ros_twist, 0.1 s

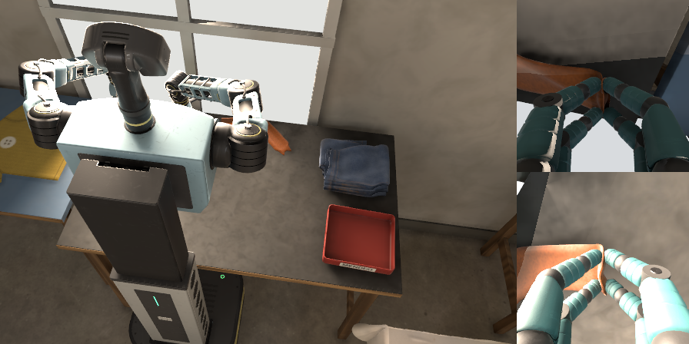R 478 60 818, 4 3 -100, -70 -71 -5, 0, tips 19 -7 132, 19 8 133, -19 9 132, -19 -8 132. L 542 292 817, 1 -5 -100, -20 98 -5, 0, tips 19 7 132, 19 -9 132, -19 -8 132, -19 8 132. Base. Camera -549 -324 2048, 57 6 -82, 13 -99 2

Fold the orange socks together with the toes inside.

right_twist: {linear: {x: -0.053, y: -0.069, z: 0.078}, angular: {x: 0.01, y: 0.00, z: -0.09}}
right_gripper: {position: 0.000}
right_thumb: {thumb_x: 0.000, thumb_y: 0.000, thumb_z: 0.000}
right_index: {index_x: 0.000, index_y: 0.000, index_z: 0.000}
right_middle: {middle_x: 0.000, middle_y: 0.000, middle_z: 0.000}
right_ring: {ring_x: 0.000, ring_y: 0.000, ring_z: 0.000}
left_twist: {linear: {x: -0.060, y: -0.066, z: 0.071}, angular: {x: 0.00, y: 0.00, z: 0.00}}
left_gripper: {position: 0.000}
left_thumb: {thumb_x: 0.000, thumb_y: 0.000, thumb_z: 0.000}
left_index: {index_x: 0.000, index_y: 0.000, index_z: 0.000}
left_middle: {middle_x: 0.000, middle_y: 0.000, middle_z: 0.000}
left_ring: {ring_x: 0.000, ring_y: 0.000, ring_z: 0.000}
cmd_vel: {linear: {x: 0.000, y: 0.000}, angular: {z: 0.00}}
